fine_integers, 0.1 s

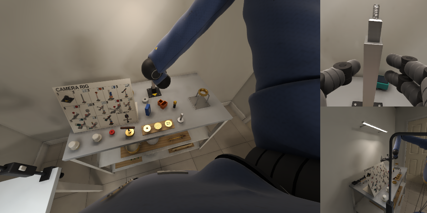R 787 -119 244, 95 2 -31, 3 -100 2, 39, tips 0 -32 177, 15 30 178, -15 30 178. Base. Camera 130 -21 658, 61 -13 -78, -22 -98 0
78740,-11892,24411,25436,573,18424,3946,0,-3213,17684,1517,2994,17812,-1517,2972,17816,0,0,0

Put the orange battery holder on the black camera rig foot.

78476,-11904,24448,25435,590,18434,4094,0,-3345,17670,1517,3211,17809,-1517,3188,17813,-7,-3,-1
